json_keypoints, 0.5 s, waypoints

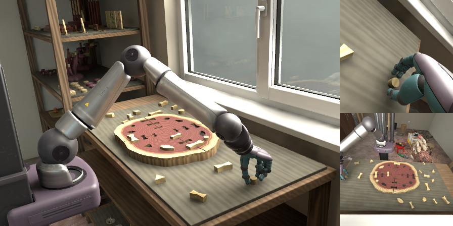R 587 -273 31, 0 0 -100, 100 0 0, 32, tips 15 23 124, 24 70 125, 6 70 125, -10 40 66, -21 39 59. Base. Camera -94 -978 582, 46 83 -31, 86 -50 -6
{"arm": {"points": [586.9, -272.5, 151.5, 560.9, -272.6, 31.4, 613.1, -272.7, 31.5], "thumb": [14.8, 23.1, 124.4], "index": [23.8, 70.3, 125.3], "middle": [6.2, 70.2, 125.0], "ring": [-9.9, 39.9, 65.6], "little": [-21.4, 38.8, 59.2]}, "base": [0.0, 0.0, 0.000]}

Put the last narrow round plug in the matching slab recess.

{"arm": {"points": [587.0, -272.5, 151.4, 576.8, -272.6, 31.4, 597.3, -272.6, 31.4], "thumb": [16.7, 42.0, 123.1], "index": [21.1, 57.2, 124.8], "middle": [3.2, 58.7, 125.4], "ring": [-10.0, 40.1, 65.8], "little": [-21.3, 39.0, 59.9]}, "base": [0.1, -0.1, 0.000]}
